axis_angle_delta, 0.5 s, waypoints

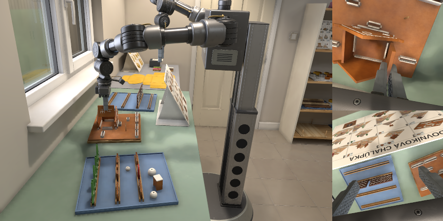R 372 -106 345, 0 0 -100, 0 100 0, 110. L 610 230 147, 0 -1 -100, -19 98 -1, 5. Base. Camera 226 1402 636, 6 -92 -38, -100 -8 3

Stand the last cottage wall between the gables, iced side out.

right position: 0.0 0.0 0.0
left position: 0.0 0.0 -1.1; rotation: 0.59 -0.71 -0.37 0.1; gripper: 0.0
base: 0.0 0.0 0.0
